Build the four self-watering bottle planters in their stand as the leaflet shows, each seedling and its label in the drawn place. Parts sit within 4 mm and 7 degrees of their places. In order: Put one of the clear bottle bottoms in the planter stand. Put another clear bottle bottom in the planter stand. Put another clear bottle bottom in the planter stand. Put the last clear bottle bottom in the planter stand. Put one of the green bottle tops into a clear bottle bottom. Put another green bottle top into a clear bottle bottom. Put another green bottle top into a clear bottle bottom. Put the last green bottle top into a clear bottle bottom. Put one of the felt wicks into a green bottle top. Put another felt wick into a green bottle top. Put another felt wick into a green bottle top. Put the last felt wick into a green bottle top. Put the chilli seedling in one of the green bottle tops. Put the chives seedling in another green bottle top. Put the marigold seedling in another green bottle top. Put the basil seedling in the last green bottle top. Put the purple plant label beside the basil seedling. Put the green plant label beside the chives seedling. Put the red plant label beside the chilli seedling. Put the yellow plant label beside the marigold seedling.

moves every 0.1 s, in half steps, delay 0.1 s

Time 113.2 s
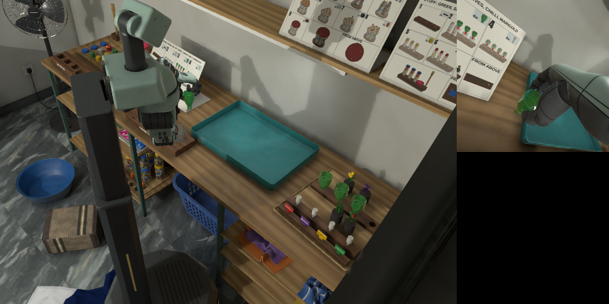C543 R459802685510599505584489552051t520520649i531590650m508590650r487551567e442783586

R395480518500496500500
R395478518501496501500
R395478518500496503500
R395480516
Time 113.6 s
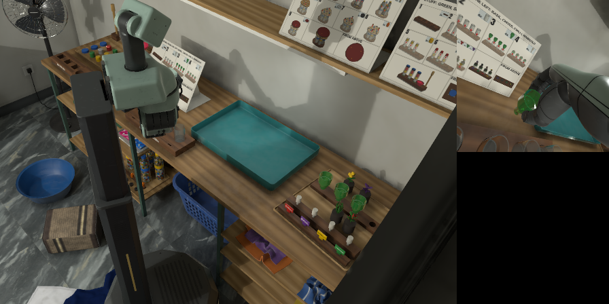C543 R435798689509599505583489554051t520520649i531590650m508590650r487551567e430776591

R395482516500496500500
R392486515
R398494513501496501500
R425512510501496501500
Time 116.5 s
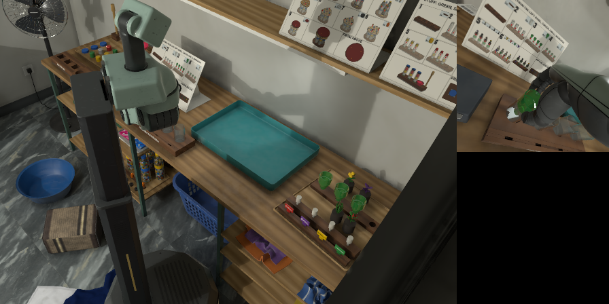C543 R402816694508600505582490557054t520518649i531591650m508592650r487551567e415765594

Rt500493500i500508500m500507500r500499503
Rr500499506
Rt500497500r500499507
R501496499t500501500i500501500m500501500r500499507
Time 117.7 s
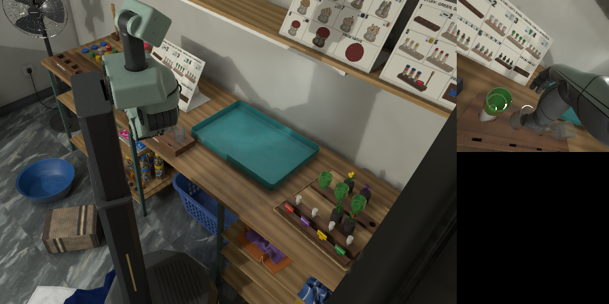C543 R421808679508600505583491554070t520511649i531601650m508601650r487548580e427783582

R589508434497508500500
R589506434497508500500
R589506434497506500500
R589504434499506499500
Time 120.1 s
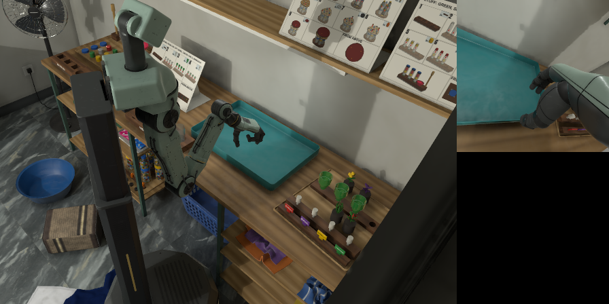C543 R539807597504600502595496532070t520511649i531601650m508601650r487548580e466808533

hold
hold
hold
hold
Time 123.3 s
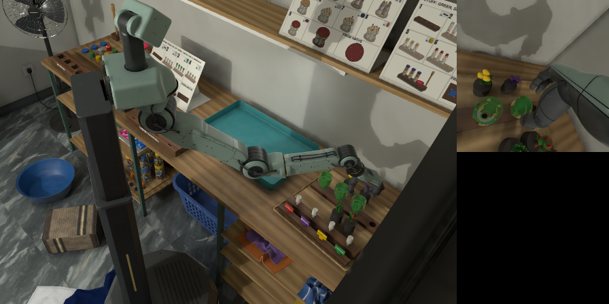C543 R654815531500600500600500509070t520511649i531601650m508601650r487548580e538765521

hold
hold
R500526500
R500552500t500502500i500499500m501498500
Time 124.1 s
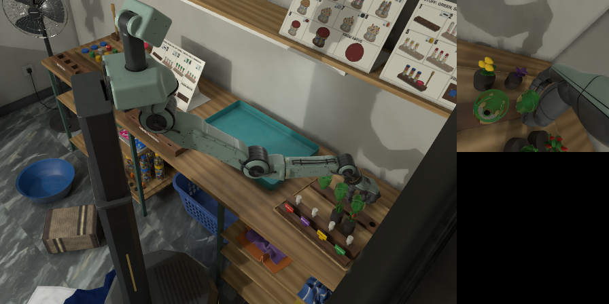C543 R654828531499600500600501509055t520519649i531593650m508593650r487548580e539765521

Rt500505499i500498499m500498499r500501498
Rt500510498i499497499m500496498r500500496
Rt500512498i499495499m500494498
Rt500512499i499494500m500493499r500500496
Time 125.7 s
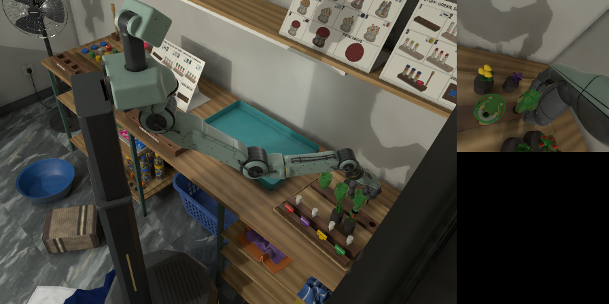C543 R653815531500600500600500509051t520521648i531591650m508591650r487552567e538766521

R461420531500496500500
R446434542501494501500
R433446551500492503500
R424462556500492503500
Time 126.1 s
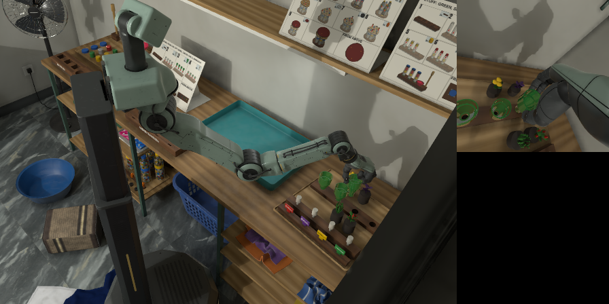C543 R641800540501600500599499513051t520521648i531591650m508591650r487552567e532774525

R420474563500492503500
R415484565500492503500
R414488566500490503500
R414492566500490503500
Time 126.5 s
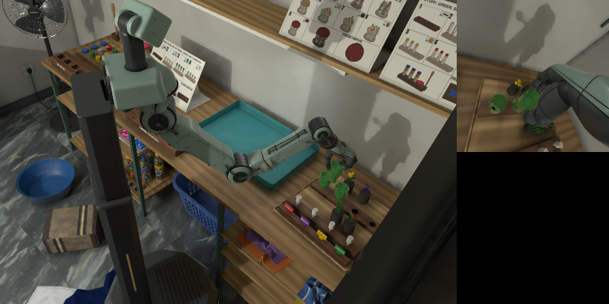C543 R623795553501600500598499519051t520521648i531591650m508591650r487552567e521783530

R415494565500492503500
R423496558501492504500
R437500547501492504500
R462502530
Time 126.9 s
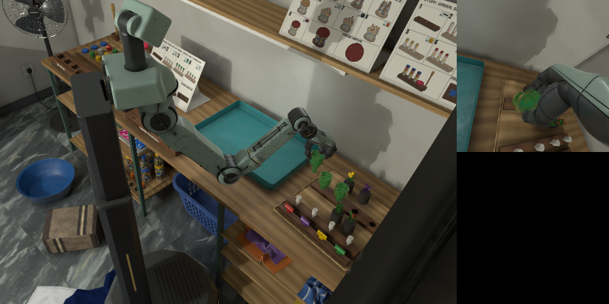C543 R606794565501600500597499525051t520521648i531591650m508591650r487552567e512790535

R485500514
hold
hold
R477504516500498500500
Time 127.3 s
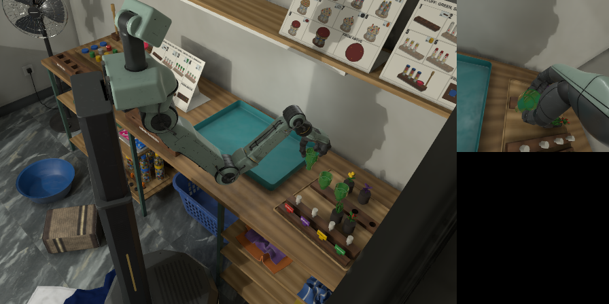C543 R604794567500600500597500525051t520521648i531591650m508591650r487552567e512790536

R449506536500494500500
R427506551500492500500
R417506558500492500500
R413506562499492501500
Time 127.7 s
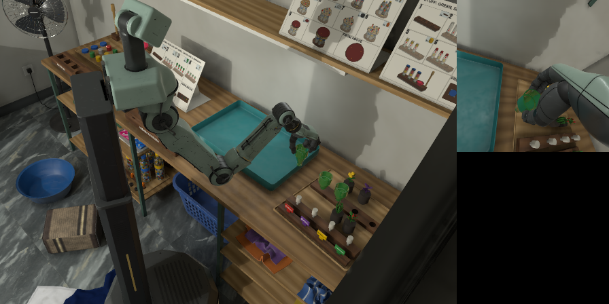C543 R589795577500600500595499530051t520521648i531591650m508591650r487552567e502795539

R414506563500492503500
R414506566500492503500
R414504566501492501500
R413504564501492501500
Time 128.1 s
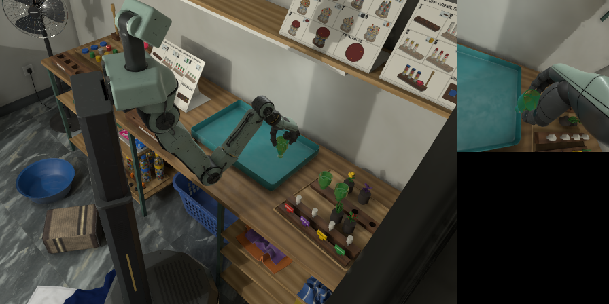C543 R570797591500600500593500536051t520521648i531591650m508591650r487552567e491799543

R415504565499492501500
R415504565499490501500
R414502566501490501500
R414502566501490501500
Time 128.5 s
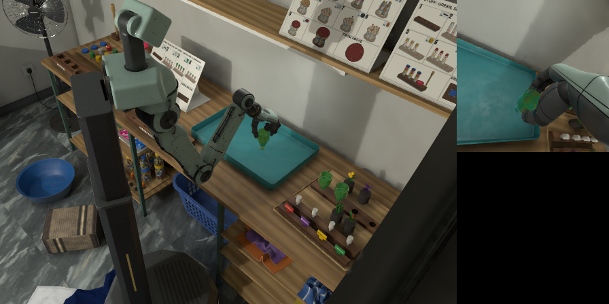C543 R550797606500600500591500542051t520521648i531591650m508591650r487552567e482802547

R415502565500490503500
R414504563500490503500
R414504563501490501500
R414502563501490501500
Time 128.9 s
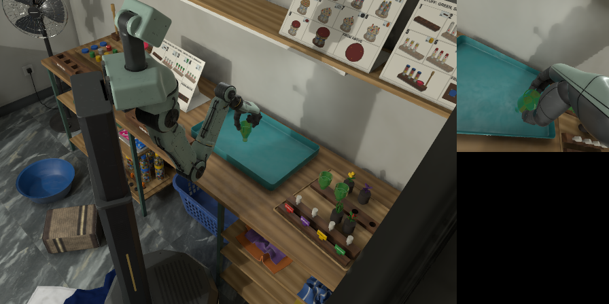C543 R533798618500600500588500548051t520521648i531591650m508591650r487552567e476802550

R413502562501492501500
R413502562501492501500
R413502562501490501500
R413502562500490500500
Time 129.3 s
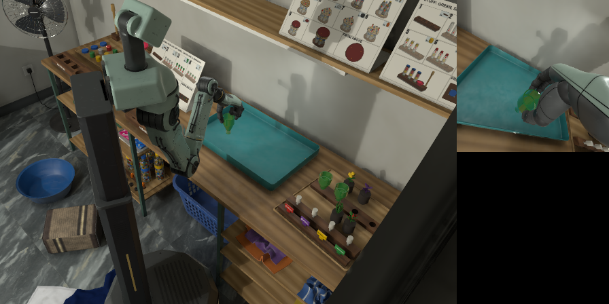C543 R513798632500600500585500553051t520521648i531591650m508591650r487552567e469802554

R411500560500492500500
R410500559500492503500
R410500556500492503500
R410498556501492501500
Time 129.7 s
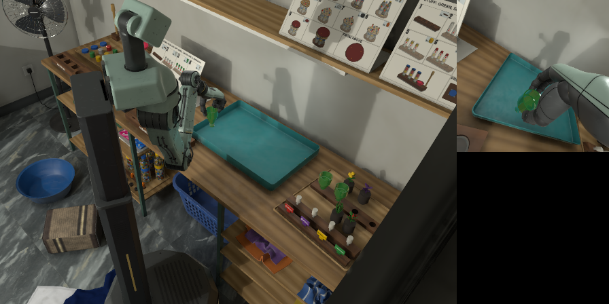C543 R490799647500600499581500559051t520521648i531591650m508591650r487552567e460799563

R409498554501492501500
R409496554501494501500
R407496553501494501500
R406492549501494501500
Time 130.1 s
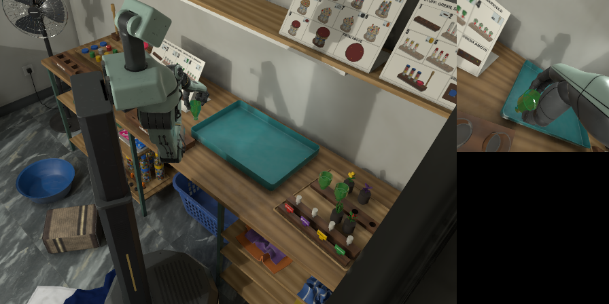C543 R470798659500600500578500563051t520521648i531591650m508591650r487552567e452795570

R403490546501494501500
R403490543500494500500
R402488541500494500500
R401486537501494501500
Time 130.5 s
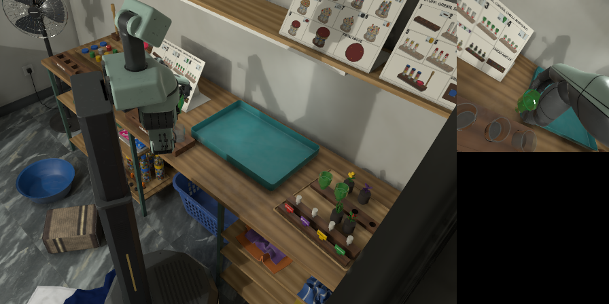C543 R448796668500600499575500566051t520521648i531591650m508591650r487552567e442790578

R400484533501492501500
R400490530501492501500
R404498526501494501500
R430516516501496501500
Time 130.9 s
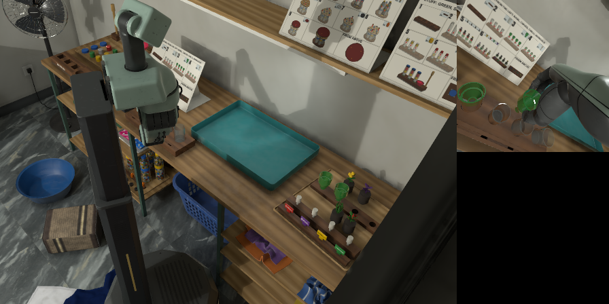C543 R425794675500600500571500570051t520521648i531591650m508591650r487552567e431783583

R461530508501496501500
R484524504
hold
hold
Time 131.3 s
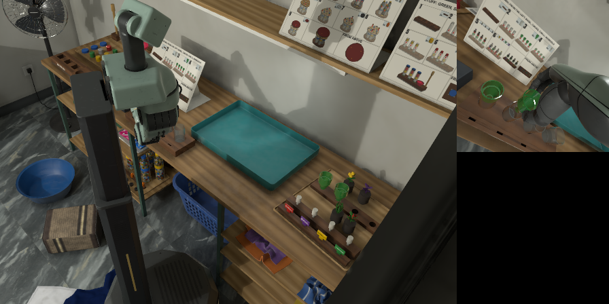C543 R420798676500600500570500571051t520521648i531591650m508591650r487552567e429783582

hold
hold
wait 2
R500522500
R500544500
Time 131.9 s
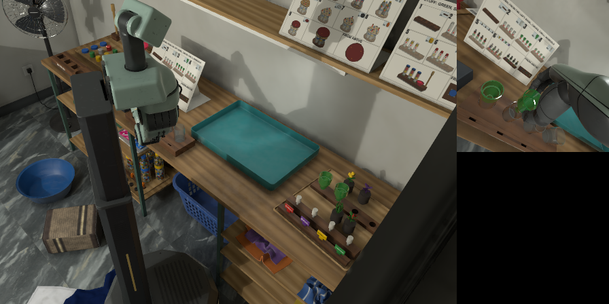C543 R420798676499600500570500571051t520521648i531591650m508591650r487552567e429784582

R500556497
R500556500501502499500
R500552500
R500540500500500500500
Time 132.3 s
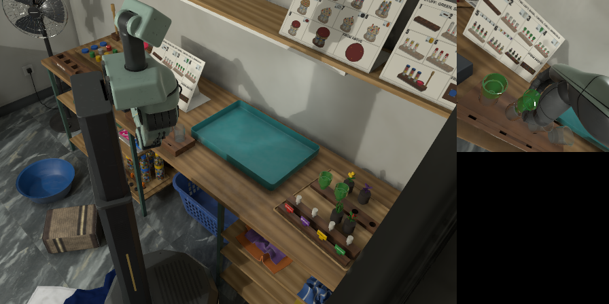C543 R420811676500600500571500571051t520521648i531591650m508591650r487552567e431787577

R499522499
hold
hold
R501498499
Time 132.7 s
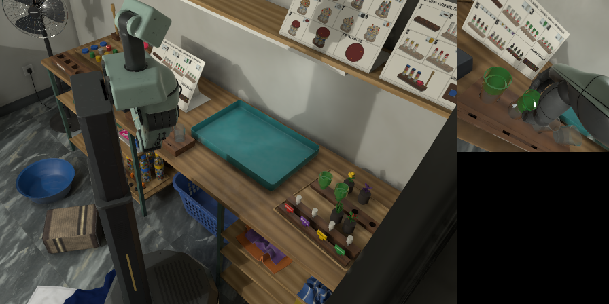C543 R420815676500600500571500571051t520521648i531591650m508591650r487552567e431788577

Rt501509499i500496499m499495499
Rt500503500i500499500m500498500
R500500500t500499500i500501500m500501500
hold
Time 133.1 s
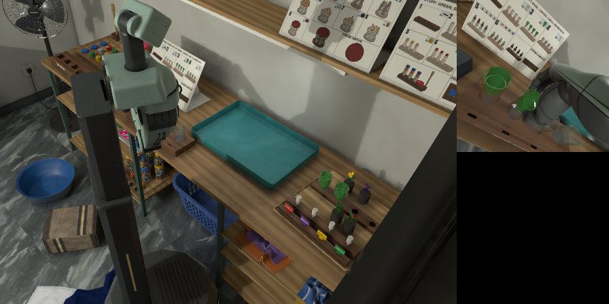C543 R420815676500600500571500571052t520520649i531591650m508592650r487552567e431788577

Ri500501500m500501500
Rt500499500i500501500m500501500
Rt500497500i500503500m500503500
Rt500493500i500507500m500507500r500498503
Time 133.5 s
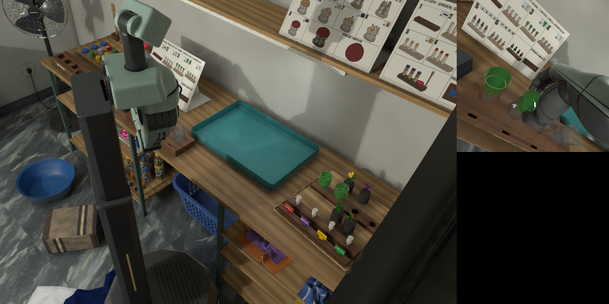C543 R420815676500600500571500571056t520519649i531593650m508594650r487552567e431788577

Rt500494500i500506500m500505500r500497507
Rt500497500r500497508
Rr500498508
R501496499t500499500i500501500m500501500
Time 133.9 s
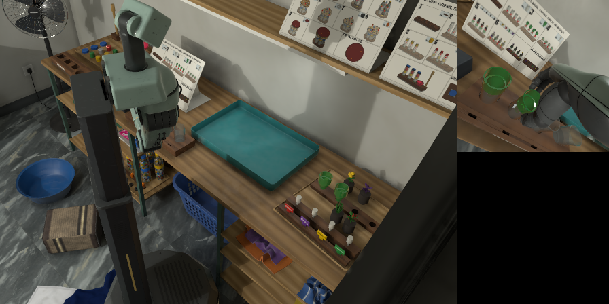C543 R420815676500600500571500571067t520513649i531599650m508599650r487549575e431788577

R504472496t500498500i500502500m500502500r500500503
R515450489500502500500r500500502
R542462466500506500500
R572488442500508500500
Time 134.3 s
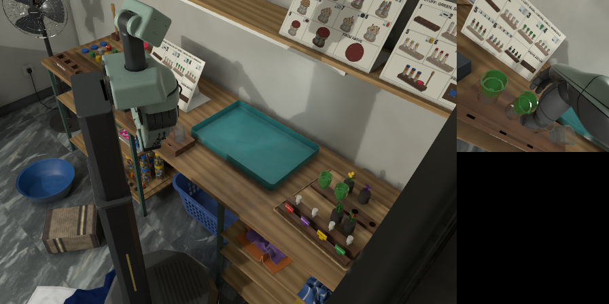C543 R422808674500600501571500570070t520511649i531601650m508601650r487548579e433789576

R586506431499510499500
R589510431499512499500
R589512431499512499500
R589512434499512499500
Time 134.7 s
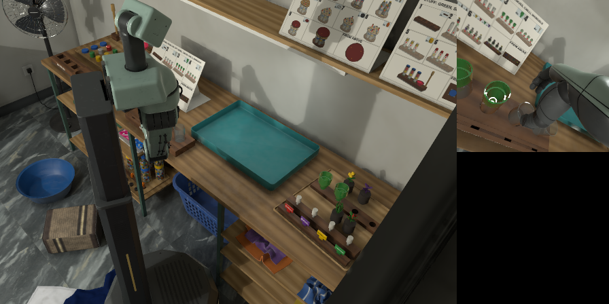C543 R441809660500600501577499564070t520511649i531601650m508601650r487548580e442798564

R590510436497512500500
R593506436497512500500
R593504436499510499500
R592504437499510499500
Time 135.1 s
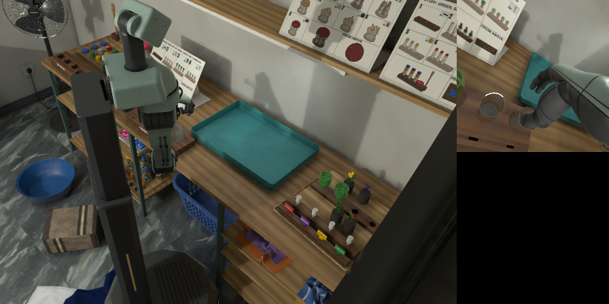C543 R462811646499600501582500557070t520511649i531601650m508601650r487548580e450803553

R593504439499512499500
R594502440499512499500
R594500443499512499500
R594500443499512499500
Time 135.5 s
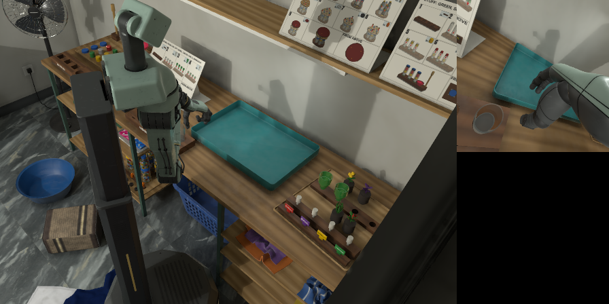C543 R482811632499600501586500550070t520511649i531601650m508601650r487548580e456806544

R594500443499512499500
R596498444499510499500
R597498446500510497500
R597498446500512497500
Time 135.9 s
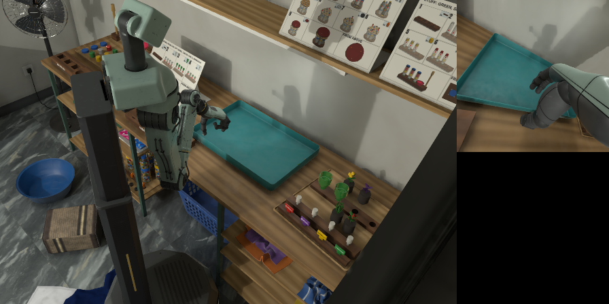C543 R501811621499600500590501544070t520511649i531601650m508601650r487548580e460807539

R597496446499512499500
R597496446499512499500
R596496447500512497500
R597496449500512497500
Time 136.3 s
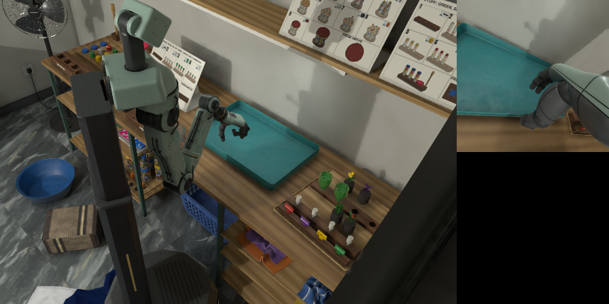C543 R523810609499600500593501536070t520511649i531601650m508601650r487548580e464807536

R597496449499510499500
R591496451499510499500
R555498471
R517498492
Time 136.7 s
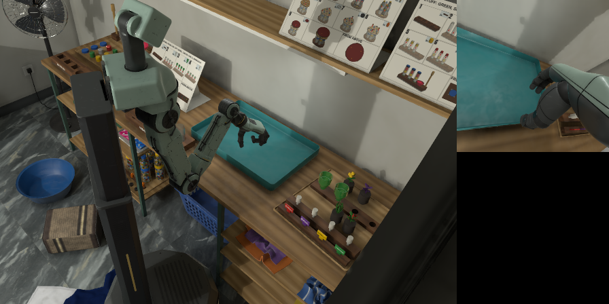C543 R546809597499600500596501528070t520511649i531601650m508601650r487548580e472806537

hold
hold
R500502500499502499500
hold
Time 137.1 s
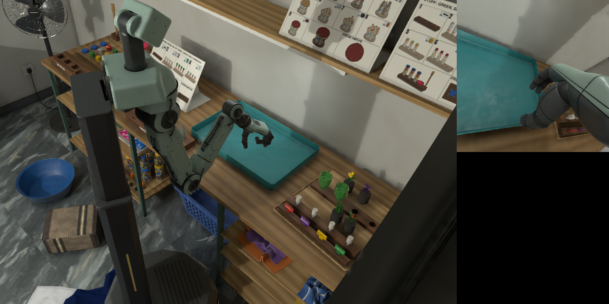C543 R546809597500600500596500528070t520511649i531601650m508601650r487548580e472806537

R523500490500502500500
R562498467500506500500
R591498451500510500500
R600498449501512499500
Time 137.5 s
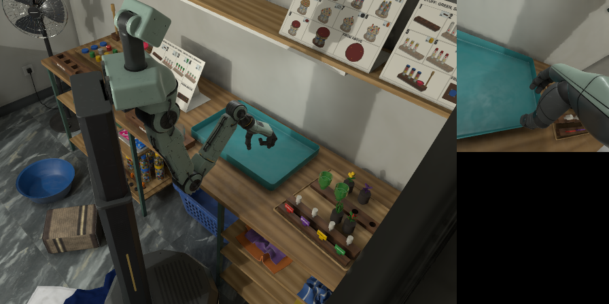C543 R553809594500600500597500525071t520511649i531601650m508601650r487548580e475806537

R598500447501512499500
R596500447499510499500
R597500449499510499500
R598502447500512497500
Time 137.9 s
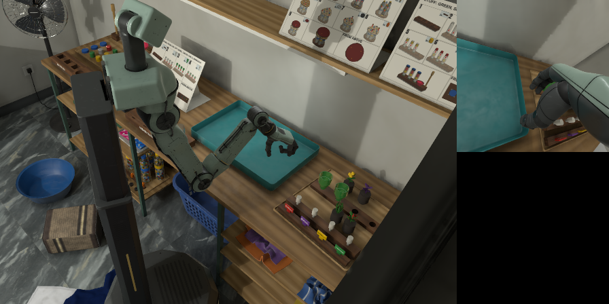C543 R578809581499600500599501516071t520511649i531601650m508601650r487548580e490801537

R600504446500512497500
R598504447500512497500
R597504449500512497500
R597506449500510497500
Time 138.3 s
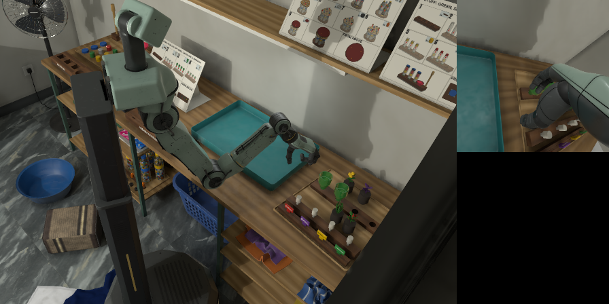C543 R600811569499600500600501507071t520511649i531601650m508601650r487548580e503796536

R596508447500510497500
R596510447500512497500
R597510449500512497500
R597510449500510497500
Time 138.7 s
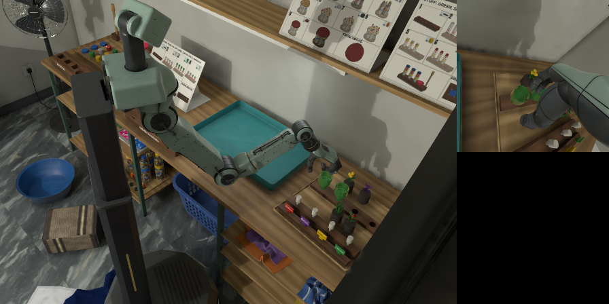C543 R621813558499600500600501499071t520511649i531601650m508601650r487548580e517787534

R585510454499510496500
R567508463499508496500
R540504479500506497500
R517500492
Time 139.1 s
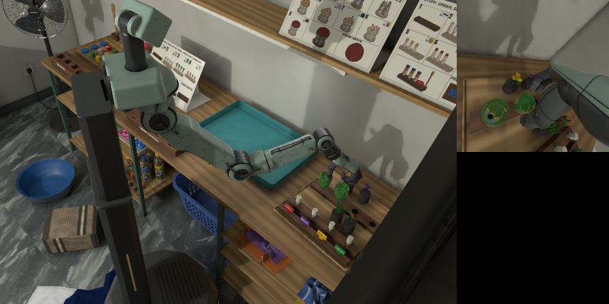C543 R638815548499600500600501492071t520511649i531601650m508601650r487548580e527778531

hold
hold
hold
hold
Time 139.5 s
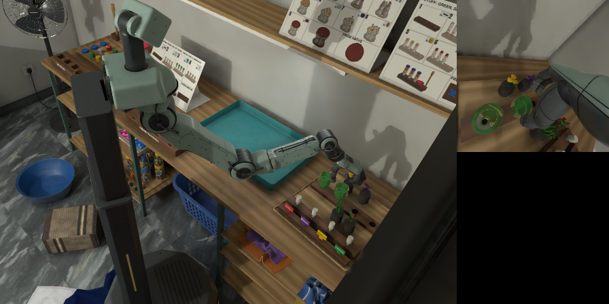C543 R639815548500600500600500491071t520511649i531601650m508601650r487548580e527778531

hold
hold
R499526501
R499552501500498500500t500502500i500498500m500498500
R499560501t500506500i500495500m500495500
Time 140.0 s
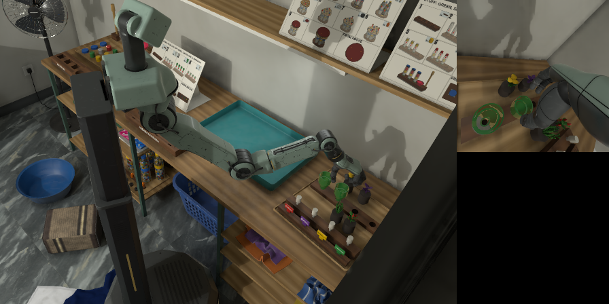C543 R639817548500600500600500491071t520511649i531601650m508601650r487548580e526779531

R500550500t500509500i500491500m500491500
R500530500t500511500i500490500m500490500
R500508500499500499500t500502500i500499500m500499500
Rt500505499i500498500m500498499r500500498
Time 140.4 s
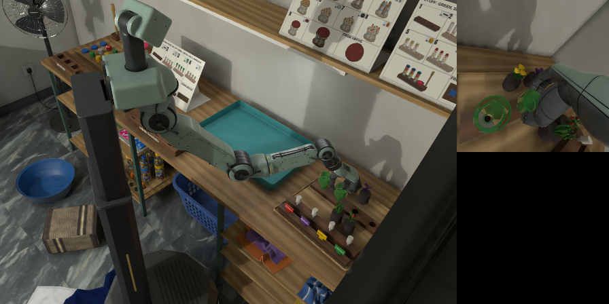C543 R639828548500600500600500492054t520519649i531592650m508592650r487548580e525780531

Rt500510498i499497499m500496498r500500496
Rt500511498i499495499m500494498
Rt500512499i499493499m500492499r500500496
Rr500500497
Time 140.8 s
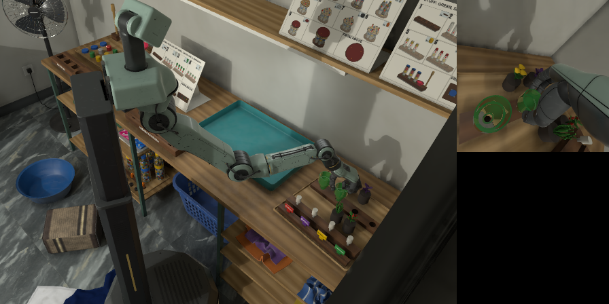C543 R639828548500600500600500492052t520521648i531592650m508593649r487548576e525780531

Rr500500497
Rr500501497
hold
Rr500501497
